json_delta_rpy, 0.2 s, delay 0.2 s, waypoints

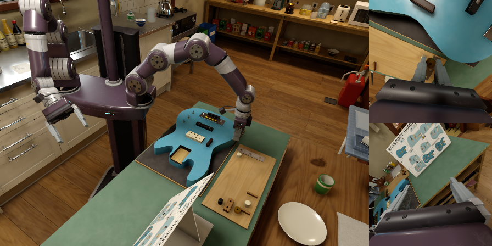R 378 43 1089, 48 72 -49, 64 -68 -37, 94. L 79 659 964, 0 0 -100, -100 10 0, 24. Base. Camera 965 549 1684, -78 -12 -61, -20 98 6

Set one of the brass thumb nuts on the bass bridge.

{"right": {"position": {"x": 0.4, "y": 0.1, "z": -0.1}, "rotation": {"roll": 0.1, "pitch": 0.0, "yaw": 0.0}}, "left": {"position": {"x": -55.0, "y": -25.8, "z": 10.0}, "rotation": {"roll": 0.0, "pitch": 0.2, "yaw": 17.3}, "grip": 0.18}, "base": {"forward": -0.6, "left": 0.6, "turn_left": -0.1}}
